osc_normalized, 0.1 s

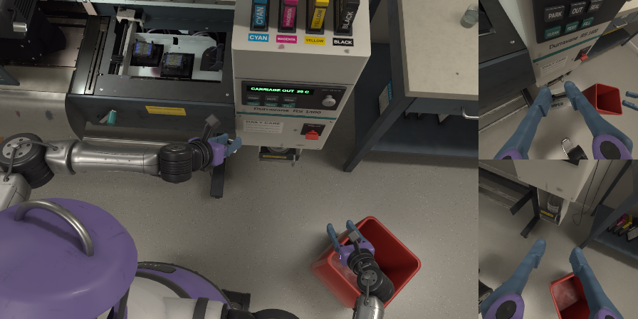R 329 -472 765, 74 24 -63, 25 -96 -8, 43. L 496 -145 966, 55 -48 -68, -34 -88 34, 23. Camera 127 -211 1873, 33 4 -94, 8 -100 -2

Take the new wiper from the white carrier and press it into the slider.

[0.033, 0.103, 0.093, 0.010, 0.000, 0.091, 0.13, -0.059, -0.091, -0.054, -0.048, 0.032, -0.069, 1.00]
